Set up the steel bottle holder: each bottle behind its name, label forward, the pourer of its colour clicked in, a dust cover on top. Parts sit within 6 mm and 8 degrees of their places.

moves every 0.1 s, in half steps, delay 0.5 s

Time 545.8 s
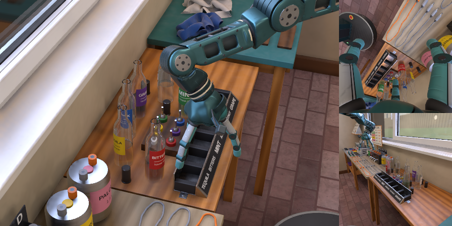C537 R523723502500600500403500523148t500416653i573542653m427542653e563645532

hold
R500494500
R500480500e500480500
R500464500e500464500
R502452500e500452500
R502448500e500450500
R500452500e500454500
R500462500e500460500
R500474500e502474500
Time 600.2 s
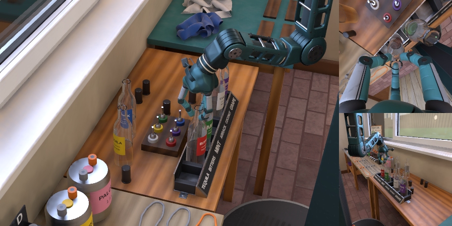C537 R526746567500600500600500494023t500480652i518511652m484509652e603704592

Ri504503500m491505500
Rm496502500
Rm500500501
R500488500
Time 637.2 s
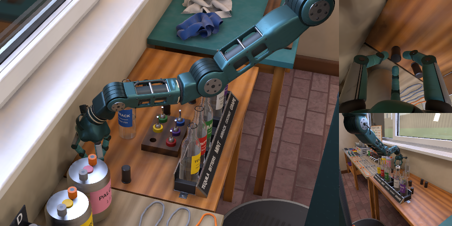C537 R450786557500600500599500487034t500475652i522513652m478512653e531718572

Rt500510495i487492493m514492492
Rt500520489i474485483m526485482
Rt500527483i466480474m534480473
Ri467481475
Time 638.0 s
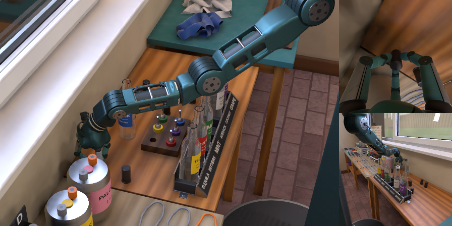C537 R450789557500600500599500487021t500483651i518510651m484509652e530718572

R500456498
R507434496500504500500
R515418491500510500500
R529414485500518500500
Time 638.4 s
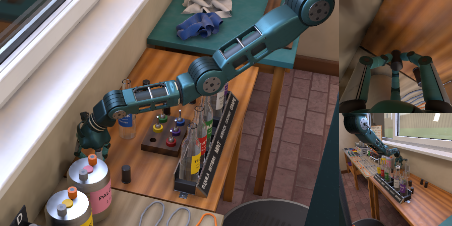C537 R450789557500600500599500487020t500483651i518510651m484509652e530718572

R543418478500522498500
R543420484500516498500
R536420497
R529420516500492498500
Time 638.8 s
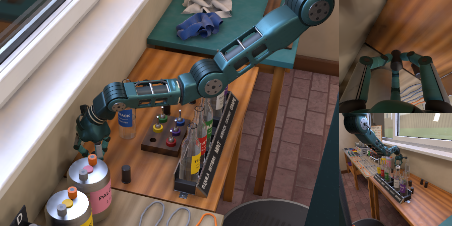C537 R451775556499600500599501483020t500483651i518510651m484509652e533721571

R524420529500480498500
R518436534500480498500i467482476m534482474
R513458530500484498500i467482476m534482474
R508480518500490498500i467482476m534482474
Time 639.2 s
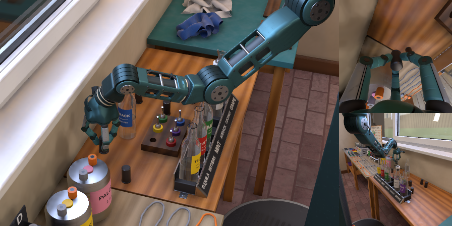C537 R460757553499600500596501473020t500483651i518510651m484509652e536724569

Ri467482476m534482474
R500498500t500523486i467482476m534482474
Ri467482476m534482474
Ri467483476m534482474
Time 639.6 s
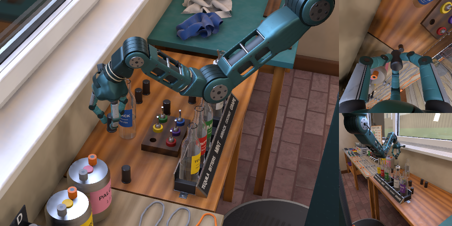C537 R464743560499600500599501485020t500483651i518510651m484509652e535723572

Ri467483476m534483474
R500498500i467483476m534483474
R500490500i466483477m534483474e498490500
R500480500i466483476m534483474e500480500
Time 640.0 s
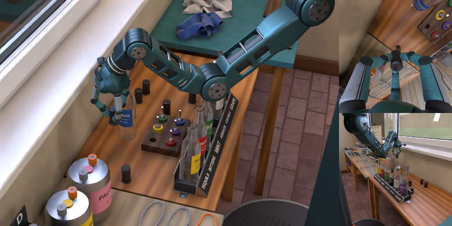C537 R465742560500600500599500487020t500483651i518510651m484509652e534723572

R500470500i466483476m534483474e500468500
R500460500i466483476m534483474e500460500
R500452500i466483477m534483474e498454500
R500448500i466483477m534483474e496452499
R500450500i466483477m535483474e496454499
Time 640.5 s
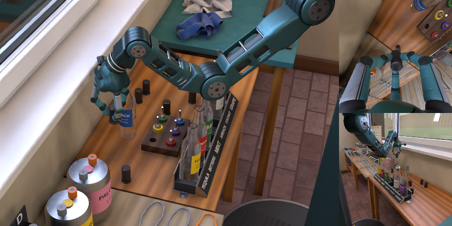C537 R465740560500600500599500487020t500483651i518510651m484509652e534721572

R500456500i466483476m535483474e498458500
R500462500i466483476m535483474e500460500
R500462500i466483476m535483474e500460500
R500458500t500523487i466483476m535483474e500460500
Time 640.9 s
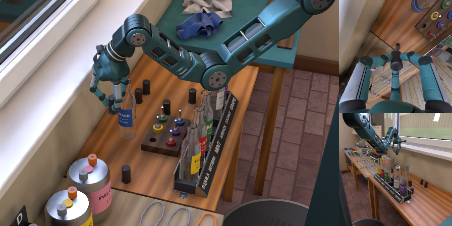C537 R465728560500600500599500487020t500483651i518510651m484509652e534711572

R500460502i466483476m535483474e500460500
R500460502i466483476m535483474e500460500
R502462500i466483476m535484474e500460500
R502460500i466484476m535484474e500460500
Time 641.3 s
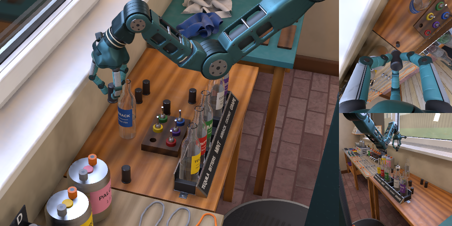C537 R465721560500600500599500487020t500483651i518510651m484509652e534702572

R500458500i466484476m535484474e500458500
R500458500i466484476m535484474e500458500
R500458500i466484476m535484474e500458500
R500458500i466484476m535484474e500458500
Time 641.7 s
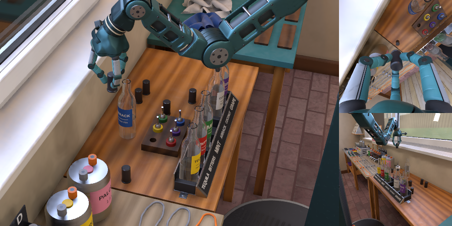C537 R465711560500600500599500487020t500483651i518510651m484509652e533693572

R500460500i466484476m535484474e500458500
R500460500i466484476m535484474e500458500
R500460500i466484476m535484474e500458500
R500464500i466484476m535484473e502460500
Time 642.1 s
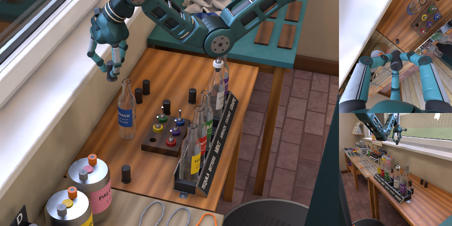C537 R465701560500600500599500487020t500483651i518510651m484509652e534684572

R500472500i466484476m535484473e504468501
R502484500i465484476m535484473e502480500
Ri465484476m535484474
Ri465484476m535484474
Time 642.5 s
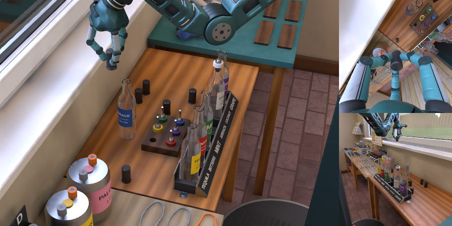C537 R465692560500600500599500487020t500483651i518510651m484509652e534675572

Ri465484475m535484473
Ri465484475m535484473
R500498500i465484475m535484473
R505500505500502500500i465484475m536484473
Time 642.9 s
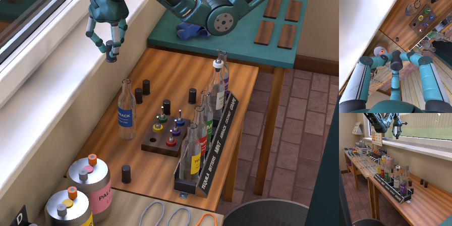C537 R465690560500600500599500487020t500483651i518510651m484509652e534670572

R524508520500510500500i465484475m536484473
R544516536500520500500i465484475m536484473
R563524553500530500500t500522487i465484475m536484473
R576528565500536500500i465484475m536484473
R582532566500536498500i465484475m536484473
R582532566500536498500i465484475m536484473
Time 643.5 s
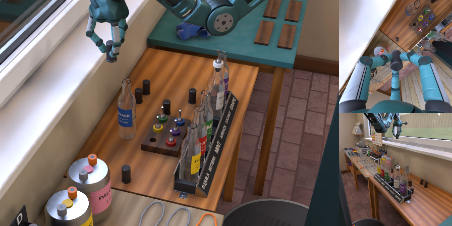C537 R466690561500600500599500486020t500483651i518510651m484509652e536672573

R582532568500538498500i465484475m536484473
R582532568500538498500i465484475m536484473
R580532568500538498500i465484475m536484473
R579532570502538499500i465484475m536484473
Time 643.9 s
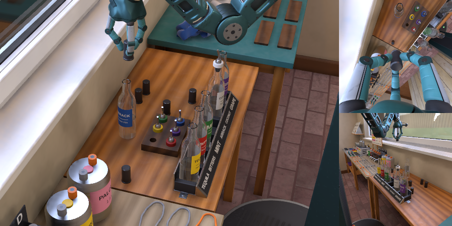C537 R482696575499600499592501460020t500483651i518510651m484509652e547684579

R581534570503538497500t500522488i465484475m536484473
R580532568500536498500i465484475m536485473
R580530568500536498500i465484475m536485473
R580526568500538498500i465484475m536485473
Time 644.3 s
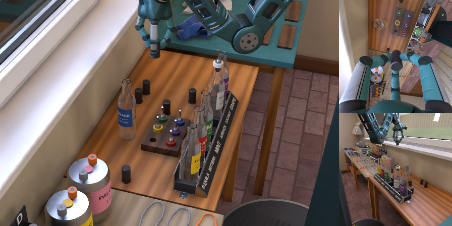C537 R498703588499600499579500439020t500483651i518510651m484509652e560693585

R580522566500538498500i465484475m536485473
R581520564502538499500i465484475m536485473
R580518560502538499500i464484475m536485473
R573514554500534498500i464484475m536485473
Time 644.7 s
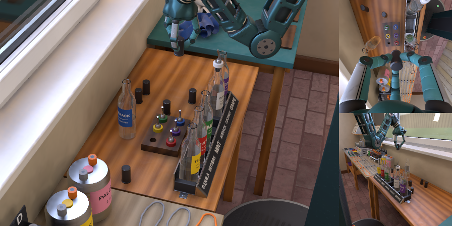C537 R516710603499600499559500419020t500483651i518510651m484509652e576699590

R558510541500528498500i464484475m536485473
R538508528502520499500i464484475m536485473
R519506513502510499500i464484475m536485473
Ri464484475m536485473
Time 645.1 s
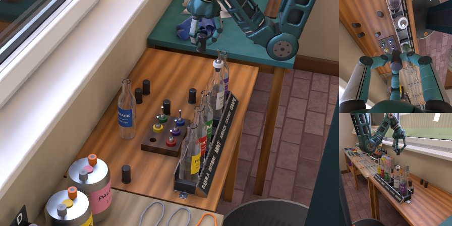C537 R536715619499600500529500404020t500483651i518510651m484509652e589701592

Ri464484475m536485473
Ri464484475m536485473
Ri464484475m536485473
Ri464484475m536485473
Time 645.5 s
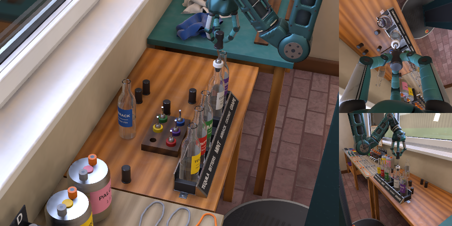C537 R545717626500600500514500401020t500483651i518510651m484509652e595702591

Ri464484475m536485473
Ri464484474m536485472
Ri464484474m536485472
Ri464484474m536485472
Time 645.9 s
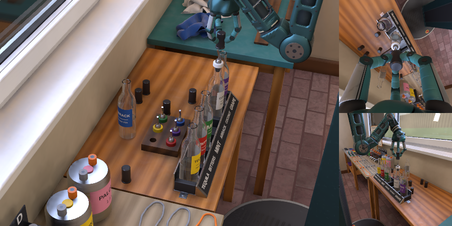C537 R545717625500600500514500401020t500483651i518510651m484509652e595702591

R498502501i464484474m536485473
R496512501i464484474m536485473
R496524501i464484474m536485473
R500534502i464484474m536485473
R502538500t500521488i464484474m536485473
R502538500i464484474m536485473
R502536500i464484474m536485473
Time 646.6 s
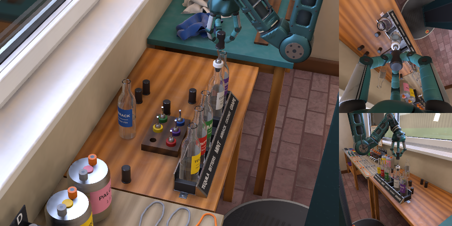C537 R545718626500600500514500401020t500483651i518510651m484509651e595702591

R502532500i464484474m536485473
R500522500i464484474m536485473
R500510498i464484474m536485473
R500504498i464484474m536485473
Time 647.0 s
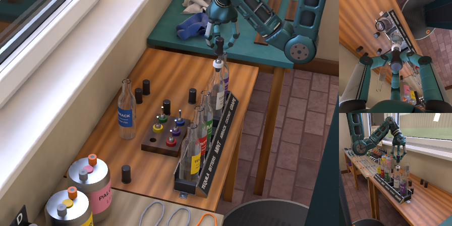C537 R545726626500600500514500401020t500483651i518510651m484509651e600702589

Ri464484474m536485473
Ri464484474m536485473
Rt500514493i475489486m525489485
R500500500t500503499i493497498m507497498
